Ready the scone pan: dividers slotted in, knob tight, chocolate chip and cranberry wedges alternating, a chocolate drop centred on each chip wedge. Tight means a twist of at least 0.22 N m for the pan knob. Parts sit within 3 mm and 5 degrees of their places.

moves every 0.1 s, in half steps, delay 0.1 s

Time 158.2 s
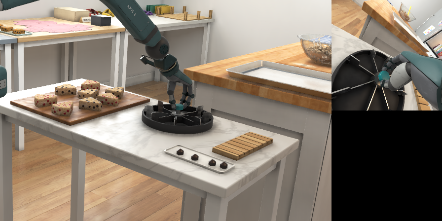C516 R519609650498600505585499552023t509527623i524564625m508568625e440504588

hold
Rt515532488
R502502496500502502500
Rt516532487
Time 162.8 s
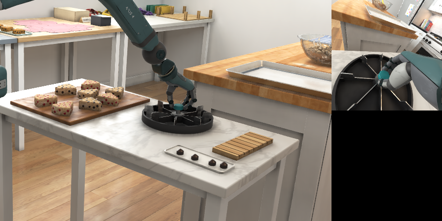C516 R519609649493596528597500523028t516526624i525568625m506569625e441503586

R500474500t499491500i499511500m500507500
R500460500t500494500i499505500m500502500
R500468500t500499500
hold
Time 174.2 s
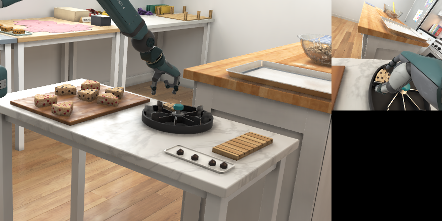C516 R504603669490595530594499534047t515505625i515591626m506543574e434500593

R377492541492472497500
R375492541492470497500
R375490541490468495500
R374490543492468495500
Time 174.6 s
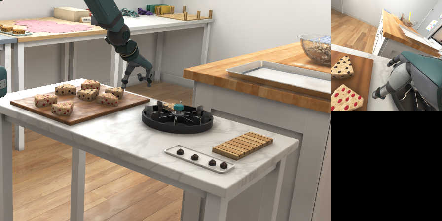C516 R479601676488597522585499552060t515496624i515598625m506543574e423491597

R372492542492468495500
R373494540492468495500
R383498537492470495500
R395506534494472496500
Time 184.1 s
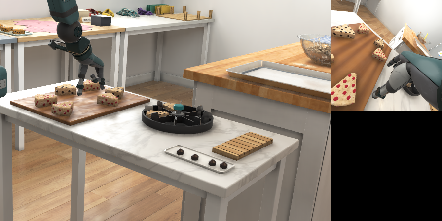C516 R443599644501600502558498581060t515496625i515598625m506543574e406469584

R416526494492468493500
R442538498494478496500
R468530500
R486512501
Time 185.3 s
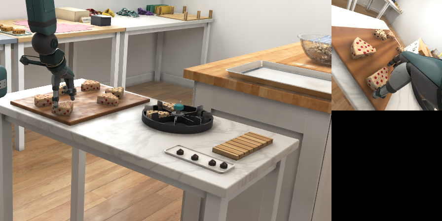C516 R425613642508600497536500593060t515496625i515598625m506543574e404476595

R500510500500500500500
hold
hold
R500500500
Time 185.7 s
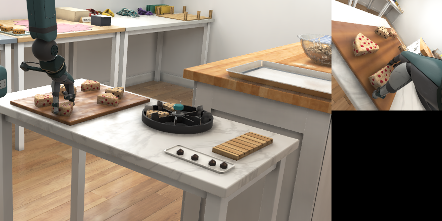C516 R425616642508600497536500593060t515496625i515598625m506543574e404477596

Rt500505500i500494500
Rt500511500i500488500
Ri500488500
Rt500503500i501500500
Rt500503500i500496500m500500499
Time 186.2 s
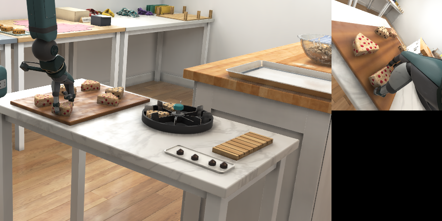C516 R425616642508600497536500593047t515504625i515589625m506543574e404477596

Ri500495500m500500497
R500500500500498498500t500504500
R498500500497486490500m500500497
R496500500495474482500t500504500i500496500m500500497
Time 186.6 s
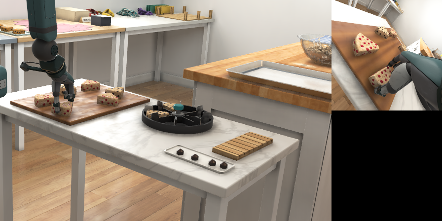C516 R425616642508600497535500594044t515505625i515586625m506543572e404477596

R494498500494468477500
R494500500496466476500
R494500500496464474500t500504500i500496500
R496500500498468474500
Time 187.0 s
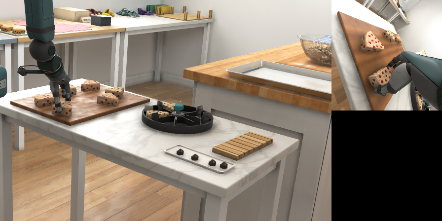C516 R424615642523597497515500599043t515507625i515585625m506543569e403477597

R498490500499480482500
R500478500t500504500
R508456501i501496500
R518440501500504500500
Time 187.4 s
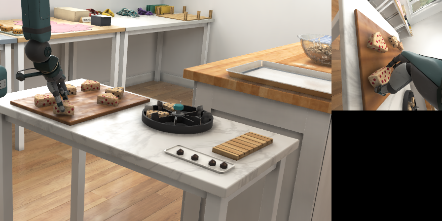C516 R424613642536593500499500600041t515507625i515584625m506543569e402477597

R542442503500510502500t500504500
R566456503500516502500
R592474505500520502500
R608486504500522500500t500504500i500496500
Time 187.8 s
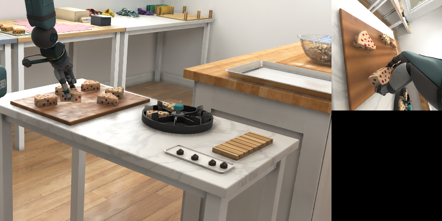C516 R432603642535594498506500600040t515508625i516583625m506543569e401469588

R616492501500524500500i500497500
R619492497500522500500t500503500
R619492493500522500500i500498500
R617492491500522500500t500502500m500500501
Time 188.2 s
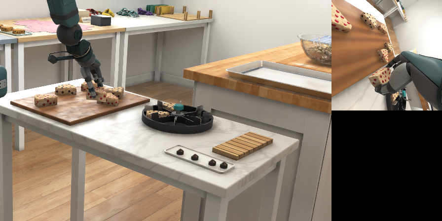C516 R454601643534594492522500598039t515509625i516582625m506543569e409472586

R617492487500520500500t500501500i500499500m500500502
R617492485500520500500
R618492481500520500500m500500502
R616494479502518500500t500503500i500497500
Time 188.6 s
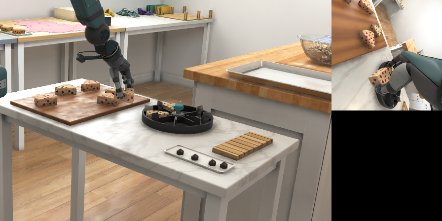C516 R481599640531594487538501593040t516508625i515583625m506543571e421477584

R612496476500518498500t500505500i500496500m500500499
R604498476500516498500i500495500
R590508479500514500500m500500498
R569516483500510500500t500503500i500497500
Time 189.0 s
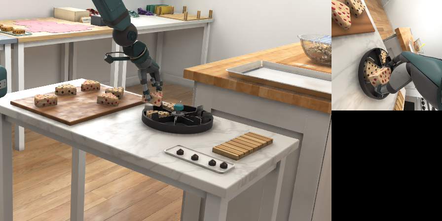C516 R501598637529594484547500588039t516509625i515583626m506543570e428482582

R539514489i500498500
R515504493500502498500t500502500
Ri500499500m500500501
Rt499501500m500500502
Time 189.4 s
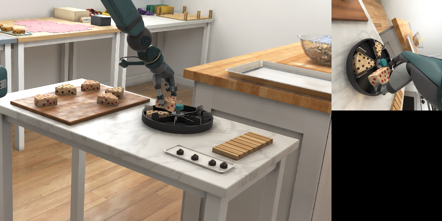C516 R510601634528594482552501586039t516509625i515582626m506543569e433487582

hold
R498514500m500500502
R498534500t500504500i500496500
R498548500t500505500i500495500m500500499
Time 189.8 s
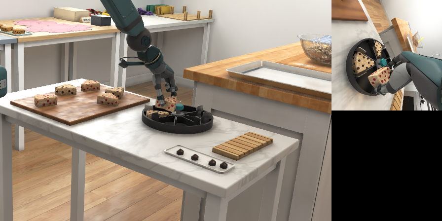C516 R510602634529594482552500586040t515508625i515583626m506543571e433487582

R500546500m500500498
R498538500i500497500m500500497
R498532500t500503500
R500520500t500502500i500499500
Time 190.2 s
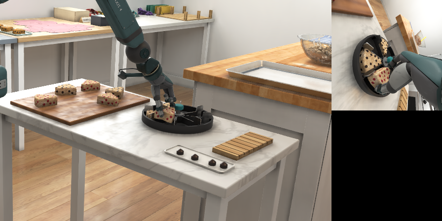C516 R510611634528594482552500586038t516510625i515582626m506543570e436493584

Rt500501500m500500501
Rm500500502
hold
Rt499503500i500497500
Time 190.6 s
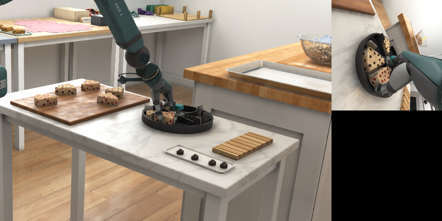C516 R510614634529594482552500586039t516509625i515583626m506543570e437495585

R500500500t499502500i500498500m500500501
Rt499499500i500502500m500500502
Rt500496500i500506500m500500503
Rt500495500i500507500
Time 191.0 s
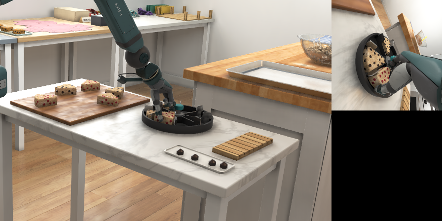C516 R510614634529594482552500586041t515507625i515584626m506543572e437495585

Ri500506500
Rt500497499i500504499
Rt500500499i500501500
Rt500503500i500496500m500500498
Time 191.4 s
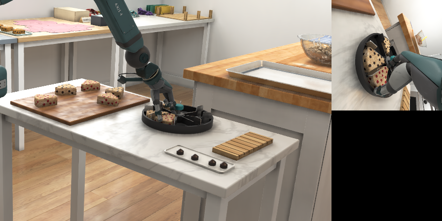C516 R510614634529594482552500586049t515503625i515591626m506543574e437495585

Rt500501500i500498500m500500501
R500498500i500499500m500500501
R500494500t500498500
R500486500
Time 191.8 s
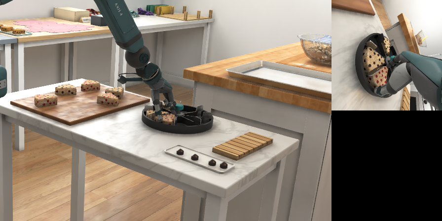C516 R510614634529594482552500586047t515505624i515590625m506543574e437495585

R498470498t500499500
R498452498
R498456498
R498478498
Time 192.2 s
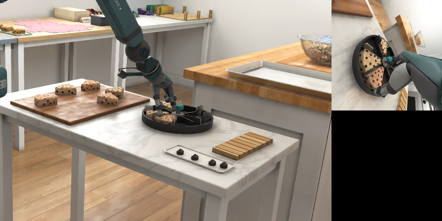C516 R510608634529594482552500586048t515503624i515590625m506543574e435491583

R500496500
hold
Rt500501500i500499500
R500502498502502500500t500512500i500489500
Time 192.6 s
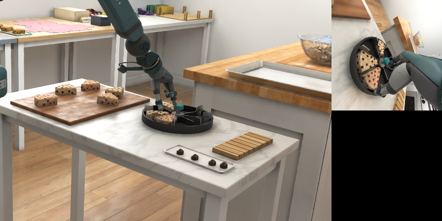C516 R510605634529594482552500586048t515503624i515590625m506543574e434489582

R500506496502504502500
R500510496502504502500t500512500i500489500
R500512496t500510500i500488500
R500512496t500509500i500488500
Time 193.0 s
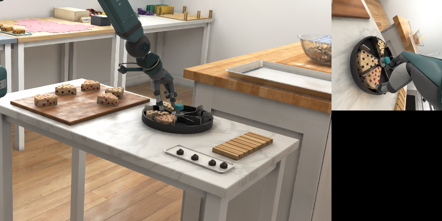C516 R510606633527595483553500585032t515514624i515580626m506543574e434489582

R498510496t500509500i500487500
R498510496t500509500i501488500
R500510496t500510500i500494500
R500510496t500501499i500497499
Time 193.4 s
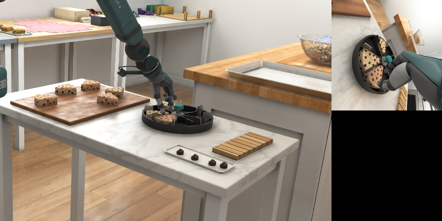C516 R509608632527595483554500584015t515524624i515565626m506543574e435490583

R500510496500500500500t500502499i500495499m500500498
R498518496i500497500m500501500
R500528498t500503500i500497500m500500498
R502526500m500500498
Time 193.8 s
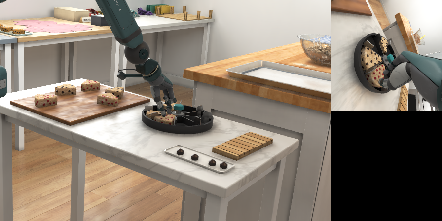C516 R509611632528595483554500584008t515529624i516560625m506543573e436492583

R506514504t500503501i500502500m500500501
R506504506t500500501i500499500
R505502508t500502500i500497500m499500500
R506500506m500500497
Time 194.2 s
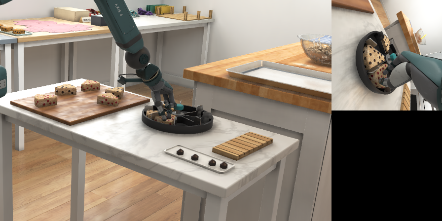C516 R510614632527595483554500584005t515530625i516558625m506544574e437495584

R504498504t500503499i500498500
R502492502
R500486500
R498472498
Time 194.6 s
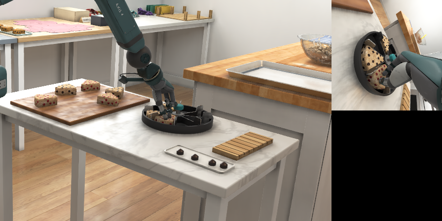C516 R511613633527595483554500584002t515532624i516554625m506544571e437494584

R496458496t500501500m500500501
R496462496i499507501m500500502
R498480498
Ri499503500m500500502
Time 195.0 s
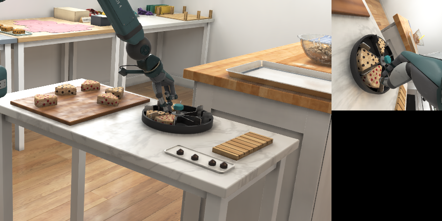C516 R510606632528595483554500584003t515533624i516557625m506544572e435489582

Ri500502500m500500502
Rt500499500i500502500
R477494508500496500500t500487500i499514500
R444484520500490498500t500477500i499524500
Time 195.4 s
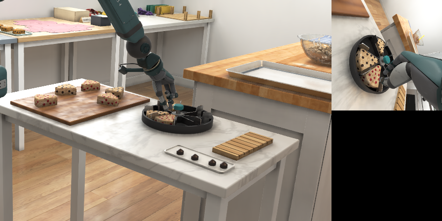C516 R510606632527595483554500584004t515533624i516560625m507544574e435489582

R413480531498482496500
R397484536498478496500i500513500
R387492539498476496500
R383494539498474498500
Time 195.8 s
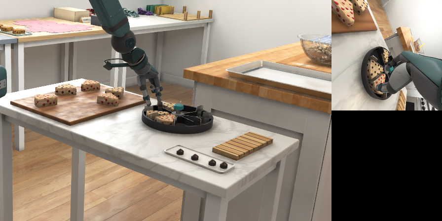C516 R495603638532594485544499590037t515511624i515583625m507544575e427483584

R379494537498474496500
R379494537498474496500
R377496535498472496500
R379496533498472496500
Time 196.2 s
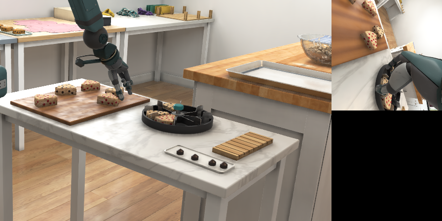C516 R471601645537592491527499596039t515509624i515584626m507544575e417477587

R377496531498472496500
R377496529498470496500
R376494527500470496500
R374496524500470496500
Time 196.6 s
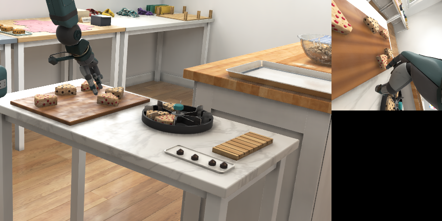C516 R447600651541591498506500600039t515509624i515584626m507544575e406473590

R374496522500468496500
R374496520500466496500
R380498519500468496500
R388504516500470496500
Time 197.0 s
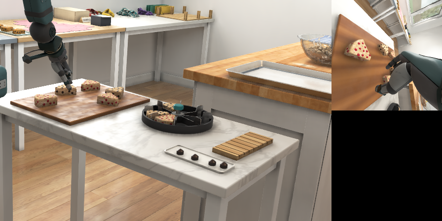C516 R422599656544589508484500599039t515509624i515584626m507544575e395470591

R409520513500476498500
R433536509500482500500
R462536505500490500500
R482518503
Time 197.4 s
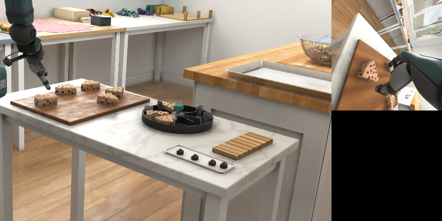C516 R404603658544588515467500594039t515509624i515584626m507544575e388471596

hold
R498500500
hold
R502514502
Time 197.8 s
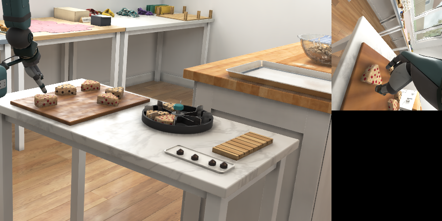C516 R402605659544588516465500594039t515509624i515584626m507544575e387473598

R502534502500498498500
R502548502
R502550500
R500534498502500500500
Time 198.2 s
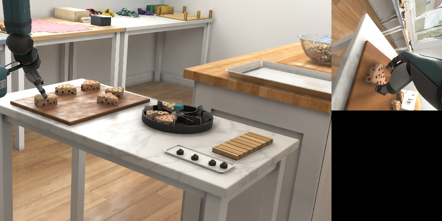C516 R402611659544588517464500593039t515509624i515584626m507544575e388478602

R500516500
hold
hold
Rt500503501
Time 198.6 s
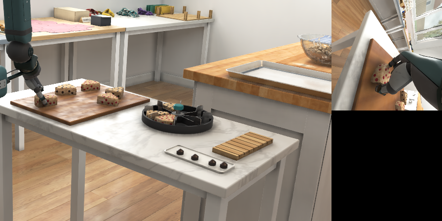C516 R402616659545588517464500593039t515509624i515584626m507544575e389482606

Rt500514501i500489500
Rt500513500
Ri500489500
Rt501501499i501497499
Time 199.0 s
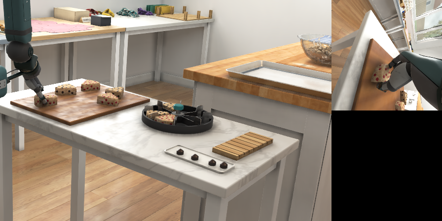C516 R402616659545588517464500593026t515519625i515577626m507544575e389482606

Rt501503499i501495499m500500497
Rt501504499i501495499
R502498500497510510500m500500497
R504496502492524523500m500500497
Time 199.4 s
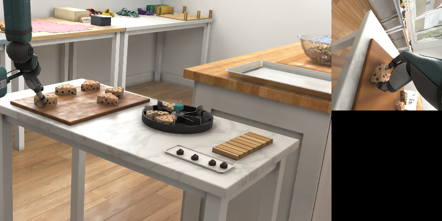C516 R402616659544588517465500594025t515519624i515574625m507544572e389482606

R506496502492534531500m500500497
R506496502493538534500
R504492502496530526500
R502484502497514512500m500500499
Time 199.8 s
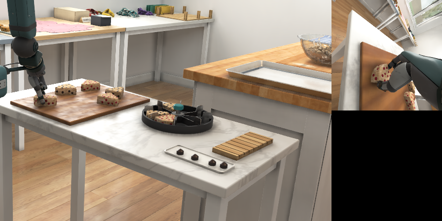C516 R403615659527596504488499599024t515520624i516574625m507544569e390480604

R508464501500504502500
R518444499500504500500
R538438501500510500500
R562450503500514500500t500503500
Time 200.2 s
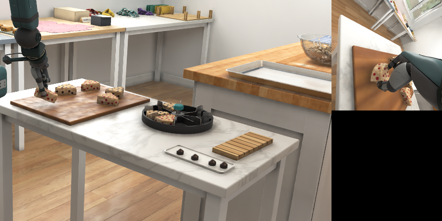C516 R405607659524597502493500600023t516520624i516573625m507544568e390475599

R588470505500520500500i500497500
R610484504500524500500
R620492503500524500500t500503500i500496500
R624494501500524500500t500504500
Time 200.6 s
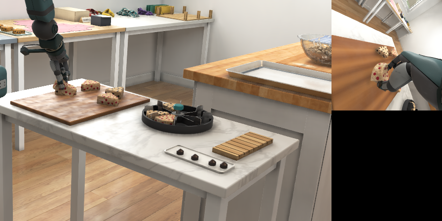C516 R423601660524597498508500600022t516521624i515572625m507544568e396472593

R626492502500524500500i500496499
R626492500500524500500t500505499i500496499
R627492498500522500500i500496499
R625494497500520500500
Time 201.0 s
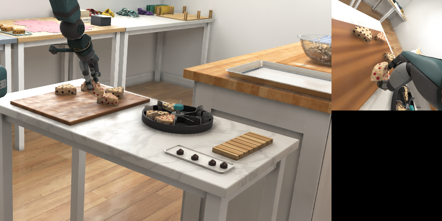C516 R448600661523597494525500597020t516522624i515571625m507544568e406475593

R625494497500520498500
R625494496500520498500
R623492495500518498500
R623492495500518500500
